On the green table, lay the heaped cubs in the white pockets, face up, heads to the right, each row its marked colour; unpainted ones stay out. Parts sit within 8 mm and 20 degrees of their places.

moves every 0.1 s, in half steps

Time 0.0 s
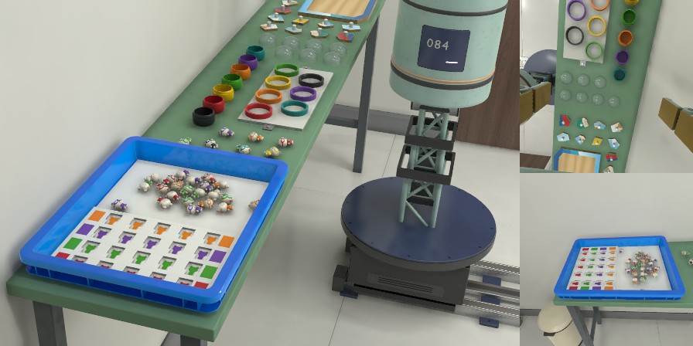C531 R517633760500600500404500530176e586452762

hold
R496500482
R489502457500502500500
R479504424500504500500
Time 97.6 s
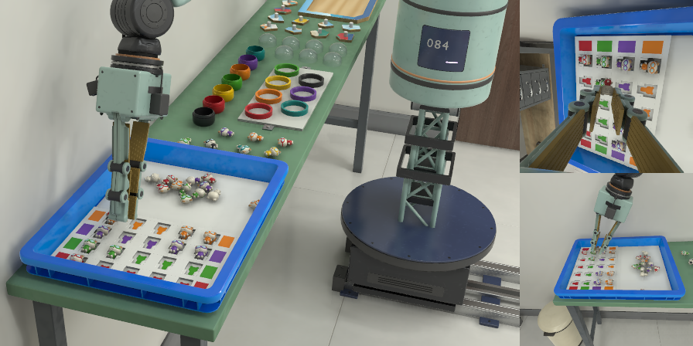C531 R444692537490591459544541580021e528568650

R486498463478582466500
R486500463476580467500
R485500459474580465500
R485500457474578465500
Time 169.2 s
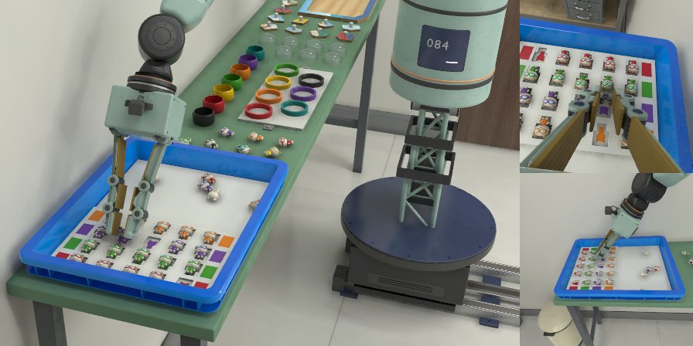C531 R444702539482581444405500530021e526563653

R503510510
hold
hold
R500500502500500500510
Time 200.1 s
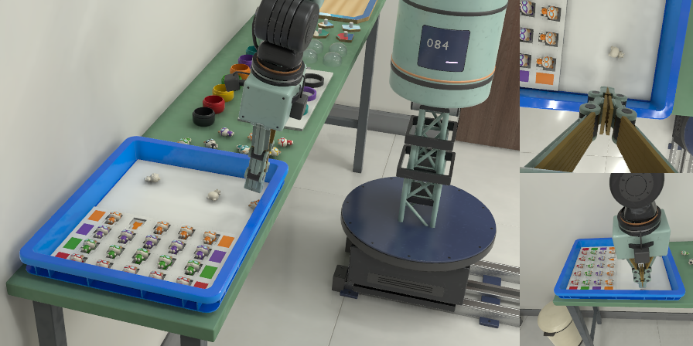C531 R503694566487598514530491595000e562541636

R497526506500500498500
R497536506
R496536504500500498500
R498526502
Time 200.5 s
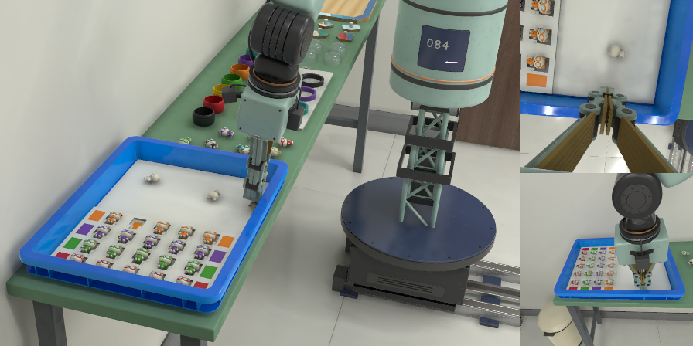C531 R502700567488598514530490595000e560544635

R498516500
R498508500
R496504502
R493504509
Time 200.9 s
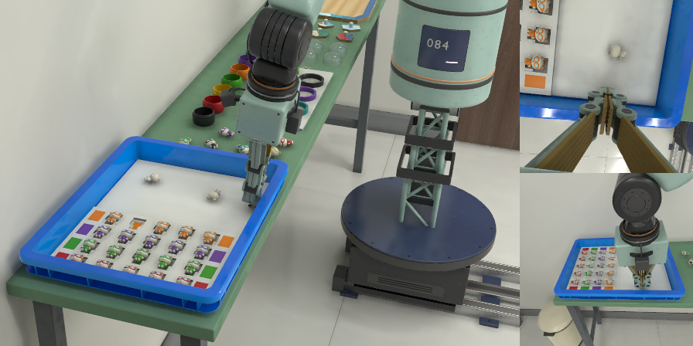C531 R501702567489598514530490595000e559546634

R488504516
R484504520
R484504518
R484504518
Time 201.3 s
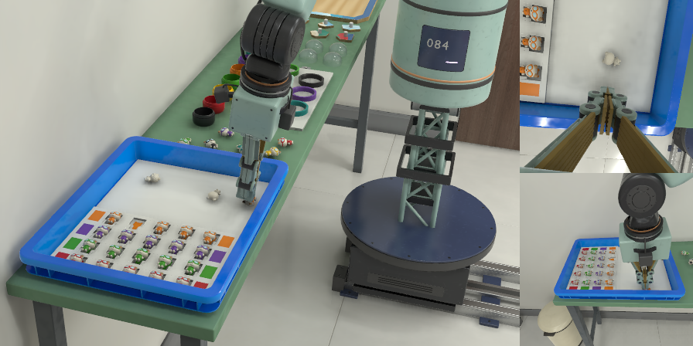C531 R498702571489598513530491595000e557544636

R484504518
R488504516
R491502509502498500500
R496490504502492498500
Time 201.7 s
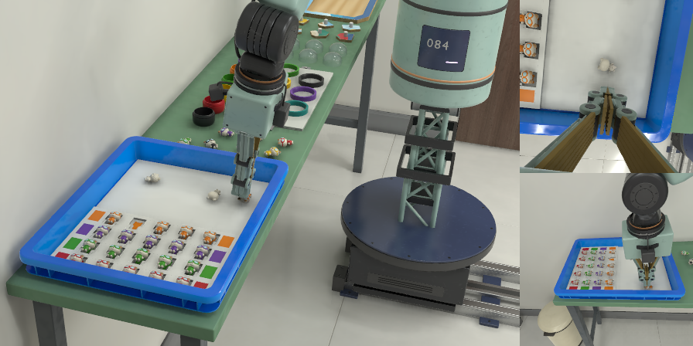C531 R496702573489598513529490595000e555544638

R498478502502484496500
R502476502503464492500
R504486500504442485500
R504498502504430483531
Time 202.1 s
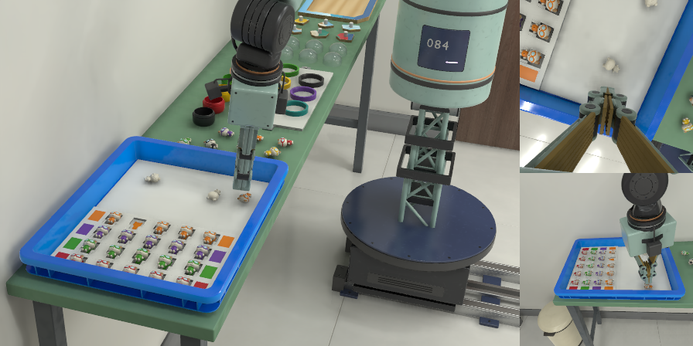C531 R496699573491599513505488599000e555541639

R504500502502426482500
R504500502502426482500
R502502502502426482500
R502504502500426482500
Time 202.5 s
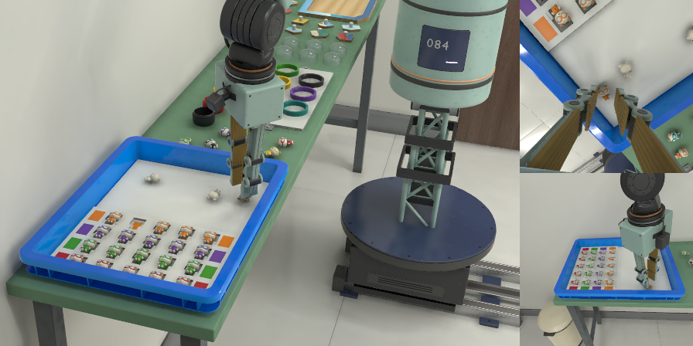C531 R497699574497599512453488587031e553542640

R502504504498426482500
R502506502496432484500
R500504502496444486500
R500504500497464490500
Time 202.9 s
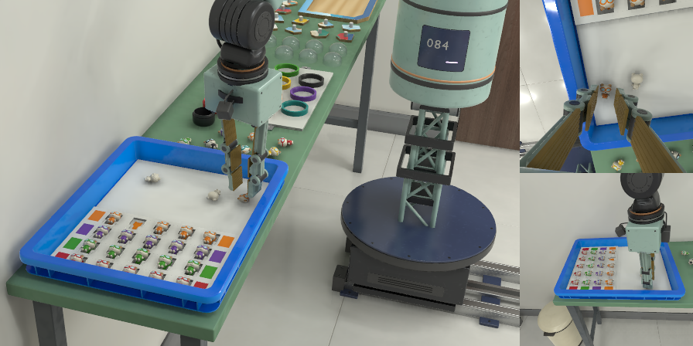C531 R498700574504599510415498552031e550544642

hold
hold
R500500500500500500500
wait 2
R502508502500502500500
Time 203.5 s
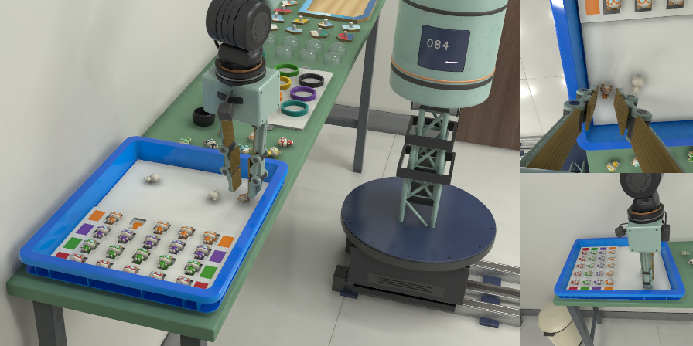C531 R498700574505599510413499549031e549544642

R504518504498506498500
R505526505
R500522504
R500514502
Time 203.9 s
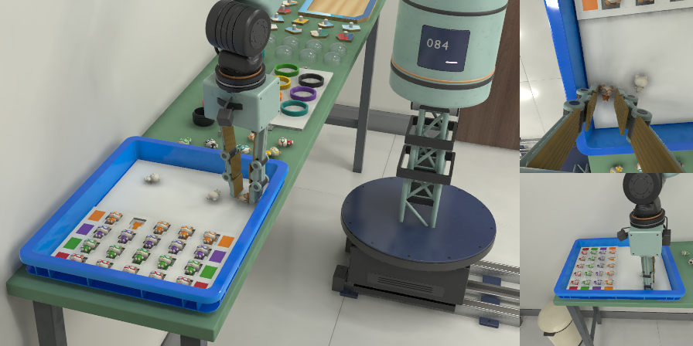C531 R498704575506599509414500551031e548546642

R500506500500500500488
hold
hold
hold
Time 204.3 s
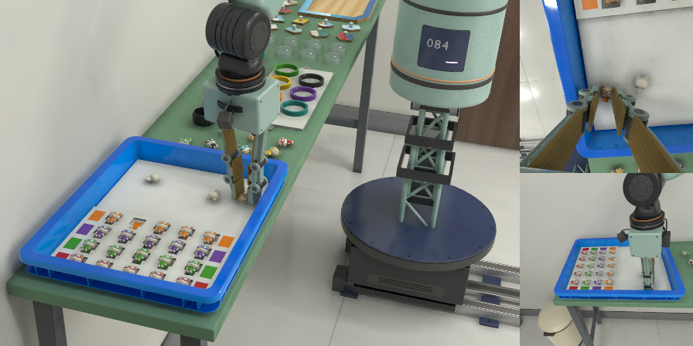C531 R498705575506599509414500551024e548547641

hold
R500484500
R500464500
R483450494498524504500
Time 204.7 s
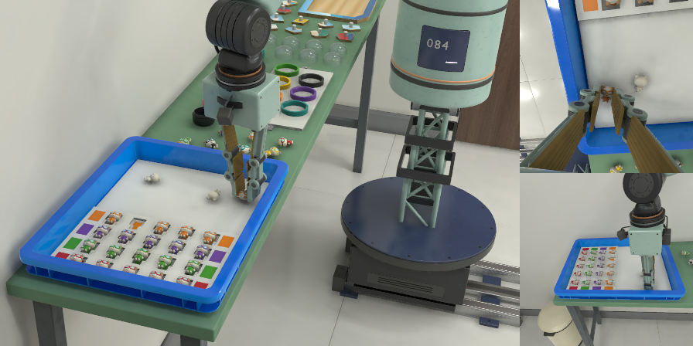C531 R498702575505599509414500551021e549544642

R462454482499554506500
R445468474499576506500
R440482473499586506500
R442492473497590506500
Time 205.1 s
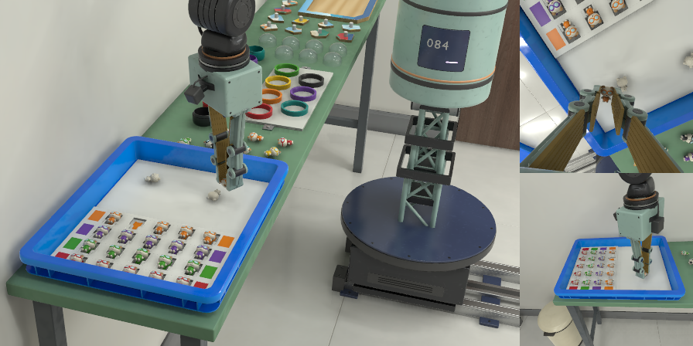C531 R489694570504600506448497585021e545545644

R447496474495590507500
R449498476495590507500
R449498478495590507500
R451500478493588507500
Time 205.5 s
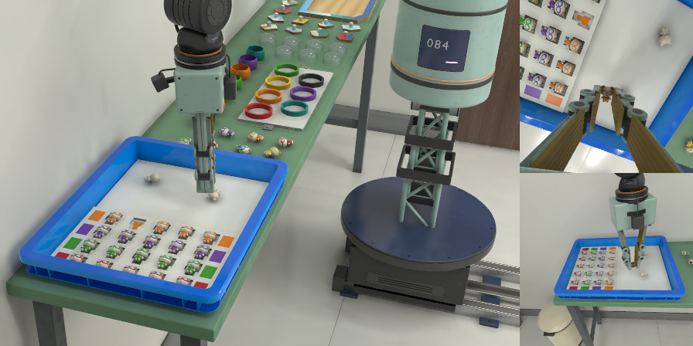C531 R478693565503600501510498599021e541552645

R451502478493590505500
R451502478492590503500
R451506478492590501500
R451506478490590501500
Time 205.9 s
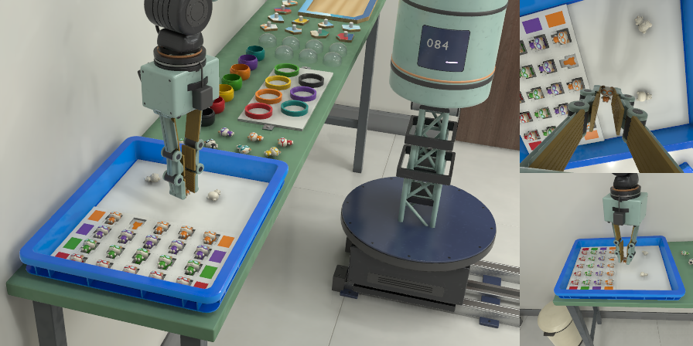C531 R469694561501600497562502578021e537559645

R449504476490590501500
R449508474490590499500
R444514472490588497500
R440516473489586495500
